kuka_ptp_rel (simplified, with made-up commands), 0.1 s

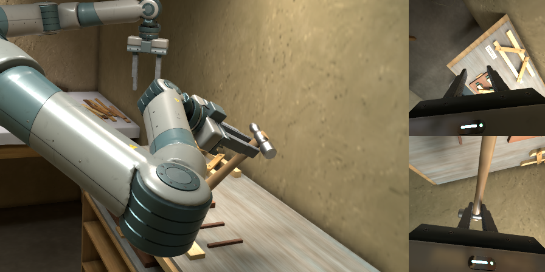R joints 48 63 -54 142 18 -76 -86, 617 -293 252, 90 6 -44, 13 92 37, 24. L joints 89 49 -78 83 88 -101 -91, 676 382 237, 0 0 -100, 82 -57 0, 61. Torso joints 800. Base. Camera -34 -1132 582, 51 81 -29, 85 -51 9

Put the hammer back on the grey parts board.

R: PTP_REL {A1 1.06, A2 2.36, A3 -0.20, A4 -0.77, A5 1.89, A6 0.65, A7 -3.72}
R: GRIP(0.2)
